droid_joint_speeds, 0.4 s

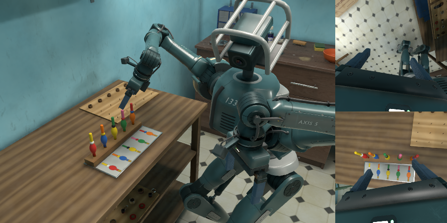R joints 131 47 -105 121 -88 97 103, 426 -223 229, 41 -28 -87, -56 -83 0, 110. L joints 25 126 1 117 133 -98 23, 270 379 281, 0 0 -100, 0 -100 0, 110. Torso joints 243. Base. Camera 611 828 822, -27 -80 -53, -94 33 -2

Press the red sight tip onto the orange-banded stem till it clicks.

done
